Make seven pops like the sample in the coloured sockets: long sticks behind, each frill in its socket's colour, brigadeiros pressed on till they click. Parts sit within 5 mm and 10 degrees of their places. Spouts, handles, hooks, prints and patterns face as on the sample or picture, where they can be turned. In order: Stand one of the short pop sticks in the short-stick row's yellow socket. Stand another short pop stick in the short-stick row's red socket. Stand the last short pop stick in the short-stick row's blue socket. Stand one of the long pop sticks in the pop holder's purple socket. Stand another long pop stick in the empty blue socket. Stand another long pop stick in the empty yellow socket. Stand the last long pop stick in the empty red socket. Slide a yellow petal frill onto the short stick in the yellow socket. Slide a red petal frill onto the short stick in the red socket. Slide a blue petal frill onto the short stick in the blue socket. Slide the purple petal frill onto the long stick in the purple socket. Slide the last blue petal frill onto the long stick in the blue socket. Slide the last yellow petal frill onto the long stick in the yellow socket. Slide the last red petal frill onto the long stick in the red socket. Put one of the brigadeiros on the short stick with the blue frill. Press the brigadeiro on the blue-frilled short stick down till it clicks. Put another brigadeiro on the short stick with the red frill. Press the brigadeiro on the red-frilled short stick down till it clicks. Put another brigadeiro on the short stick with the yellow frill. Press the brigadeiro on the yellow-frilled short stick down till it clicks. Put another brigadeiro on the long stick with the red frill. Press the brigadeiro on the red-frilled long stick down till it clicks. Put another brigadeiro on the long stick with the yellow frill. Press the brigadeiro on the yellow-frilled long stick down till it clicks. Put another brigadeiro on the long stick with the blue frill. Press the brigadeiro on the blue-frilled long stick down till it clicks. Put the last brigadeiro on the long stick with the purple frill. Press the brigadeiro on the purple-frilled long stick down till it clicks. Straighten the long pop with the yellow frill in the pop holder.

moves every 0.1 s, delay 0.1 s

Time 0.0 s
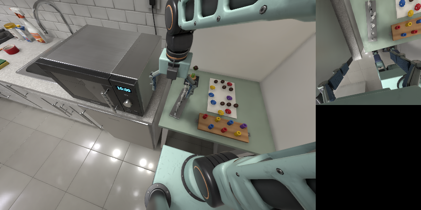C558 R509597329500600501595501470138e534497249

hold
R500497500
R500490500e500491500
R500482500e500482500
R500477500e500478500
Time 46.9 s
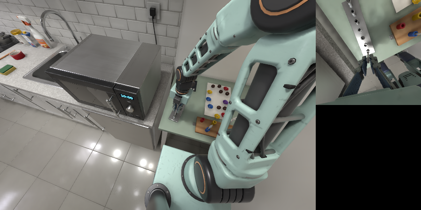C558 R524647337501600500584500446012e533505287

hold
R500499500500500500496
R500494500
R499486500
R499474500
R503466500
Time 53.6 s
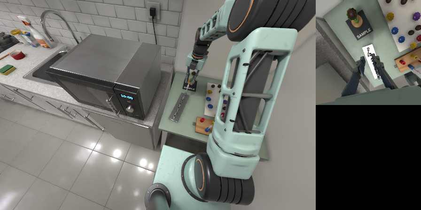C558 R549638385501600501584499446026e541521311

R500522500
R500516500
R500509500
R500504499
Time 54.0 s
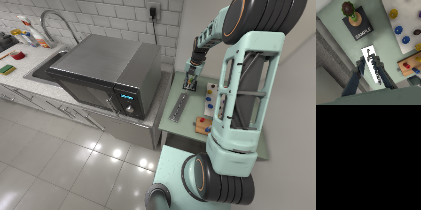C558 R549646385501600500584499446026e541524314

R500501500
hold
R500500500500500500483
hold
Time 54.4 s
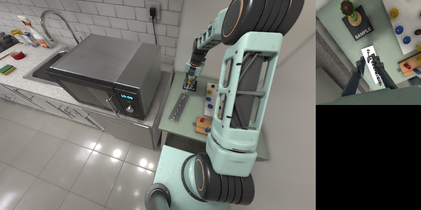C558 R549647385501600500584499446026e541524314

R500500500
hold
R500499500
R500494500
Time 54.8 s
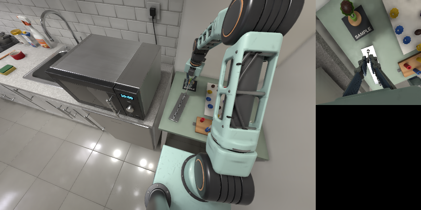C558 R549647385501600500584499446012e541524314

R500486500500500500496
R500473500
R501464497
R508473480
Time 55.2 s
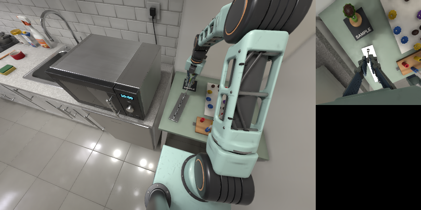C558 R549640384501600501584500446012e541522311

R515487461
R519497451
R520500451
R520503451
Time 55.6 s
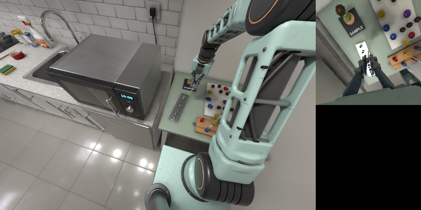C558 R554633370501600501584500446012e542512299

R519503451
R519503451
R520503451
R518503455
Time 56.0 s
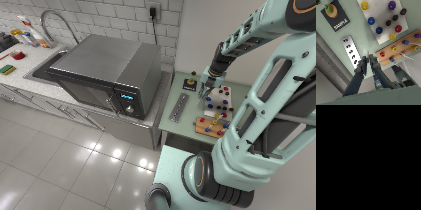C558 R563634349501600501584500446012e544505286

R515503461
R511502471499500500500
R507501482
R504501492
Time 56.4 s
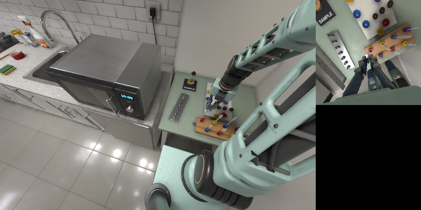C558 R569635332501600501584500446012e545502276

hold
hold
hold
R499503501
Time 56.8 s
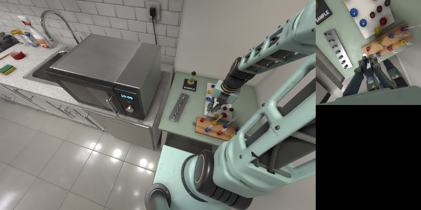C558 R570636329501600500584499446012e545501275

R499507502501500499500
R499510502
R500512500
R500514500
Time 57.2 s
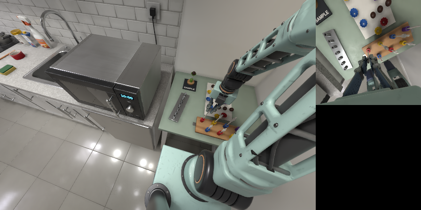C558 R570639330502600501584499446012e546502278

R500515500
R500513500
R500509500
R500505500
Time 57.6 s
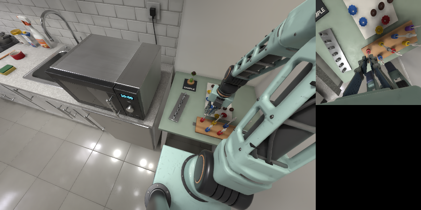C558 R570645330502600501584499446012e547504282

R500503500500500500514
hold
hold
hold
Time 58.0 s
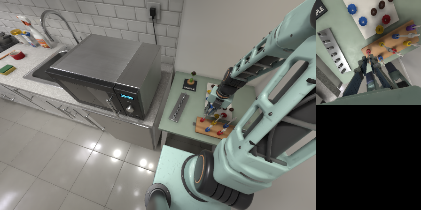C558 R570646330502600501584499446018e548505283

R500499500
R500494500
R500486500
R500473500
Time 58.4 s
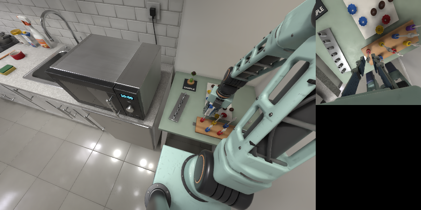C558 R570645330502600501584499446026e547504282

R503464501500500500524
R516469505500501500500
R531481509499504500500
R541497512499510501500
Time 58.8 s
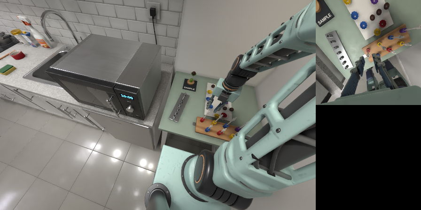C558 R573632331502600502584499446036e545501274

R543511512500515501500
R538524511500517500500
R530533509500518500500
R521540506500517499500
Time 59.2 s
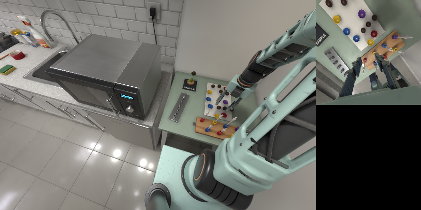C558 R592637336500600500569500428050e555508287

R515543504501517499500
R508543503501516500500
R505539501500513500500
R502529500500508499500
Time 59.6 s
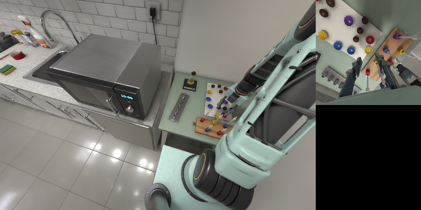C558 R598654338500600500552500414050e561515297

R500518500501503499500
R499508500
R500502500
hold
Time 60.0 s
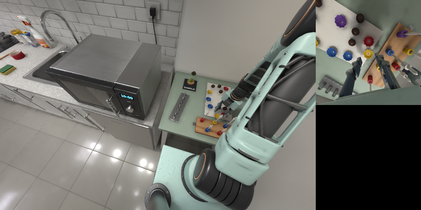C558 R598663338501600500545500411050e564520302

hold
R501504500
R502510500
R502515500
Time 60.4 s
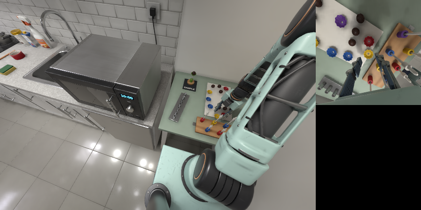C558 R599663338501600500546500411050e565520303

R502518500
R501515500
R500511500
R500507500
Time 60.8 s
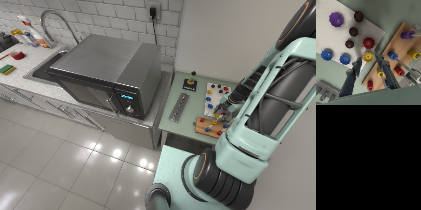C558 R599670338501600500545500411050e568525306

R500504500
hold
hold
R500500500500500500487
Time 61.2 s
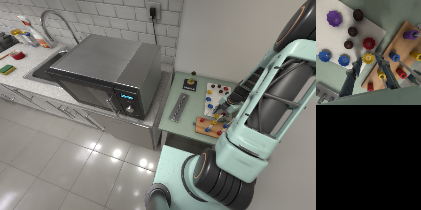C558 R599672338501600500545500411050e569526307

hold
hold
hold
R500499500500500500497
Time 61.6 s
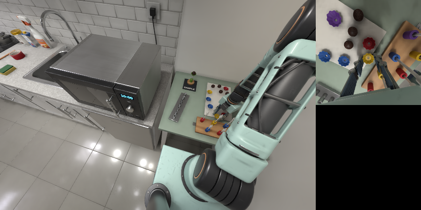C558 R599672338501600500545500411039e569526307

R500494500
R500486500
R500474500
R499463499
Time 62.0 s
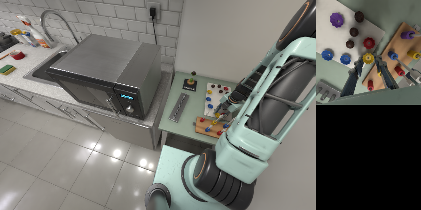C558 R599668338501600500546500411038e567524305

R500454500
R500450500
R501449498499501500500
R503450494499502500500
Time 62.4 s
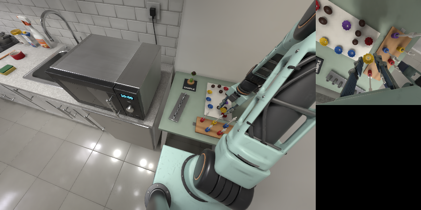C558 R599648338501600501545500411038e560514296

R508456482500503500500
R512466470500504501500
R517479459500505501500
R520491455499505500500
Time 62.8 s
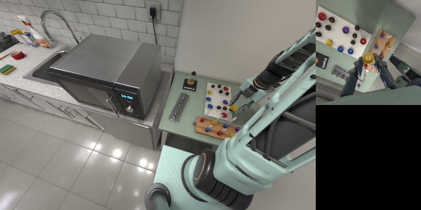C558 R603630328501600501541501409038e554505282

R521500454499505500500
R519508457500504500500
R516518463499504500500
R511524472499503500500
